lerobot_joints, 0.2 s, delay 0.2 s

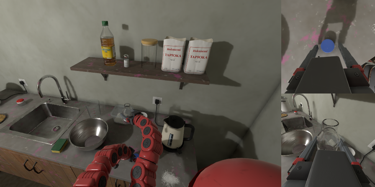R joints 43 6 -28 25 -2 -23 -55, 752 -310 270, 95 5 -31, 5 -100 0, 69. L joints -2 21 -20 1 2 -17 -40, 584 -271 26, 12 -48 -87, -96 -27 1, 71. Torso joints 865. Camera 161 -49 841, 71 -44 -55, -52 -85 0
{"right_j1.pos": 43.4, "right_j2.pos": 6.1, "right_j3.pos": -28.3, "right_j4.pos": 25.5, "right_j5.pos": -2.3, "right_j6.pos": -23.3, "right_j7.pos": -54.5, "right_grip.pos": 87, "left_j1.pos": -1.6, "left_j2.pos": 20.9, "left_j3.pos": -20.4, "left_j4.pos": 1.4, "left_j5.pos": 1.6, "left_j6.pos": -16.9, "left_j7.pos": -39.7, "left_grip.pos": 89, "t1.pos": 864.6}

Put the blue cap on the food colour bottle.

{"right_j1.pos": 43.3, "right_j2.pos": 6.1, "right_j3.pos": -28.3, "right_j4.pos": 25.5, "right_j5.pos": -2.2, "right_j6.pos": -23.4, "right_j7.pos": -54.6, "right_grip.pos": 74, "left_j1.pos": -5.1, "left_j2.pos": 21.0, "left_j3.pos": -18.5, "left_j4.pos": 1.4, "left_j5.pos": 3.0, "left_j6.pos": -16.4, "left_j7.pos": -40.3, "left_grip.pos": 30, "t1.pos": 864.7}
